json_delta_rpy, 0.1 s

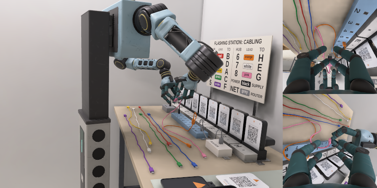R 330 -51 198, 0 71 -71, 0 71 71, 42, tips 19 -29 131, 19 29 131, -19 29 131, -19 -29 131. L 333 26 147, 0 -57 -82, 100 -1 0, 15, tips 18 16 131, 19 -15 131, -19 -8 128, -19 8 128. Base. Camera -344 -1075 407, 40 90 -18, 92 -40 3

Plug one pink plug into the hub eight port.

{"right": {"position": {"x": -1.0, "y": 6.7, "z": -6.4}, "rotation": {"roll": 0.8, "pitch": -0.4, "yaw": 0.0}, "grip": 0.28, "thumb": {"thumb_x": 0.0, "thumb_y": 1.0, "thumb_z": 0.0}}, "left": {"grip": 0.14}}
